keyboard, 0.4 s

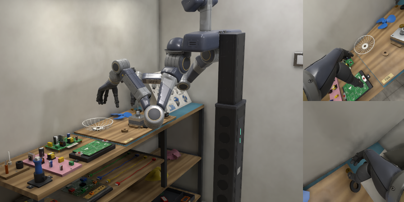R -143 592 2291, -17 99 1, 4 0 100, 29, tips 15 25 124, 24 69 125, 6 69 125, -10 40 66, -21 39 59. L -221 435 1691, 0 100 0, 71 0 -70, 96, tips 15 9 124, 21 -102 125, 4 -102 125, -12 -103 122, -27 -100 105. Base. Camera 1476, 0 24 97, 100 2 0

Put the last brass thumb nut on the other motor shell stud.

R> f3 x1 L> x1
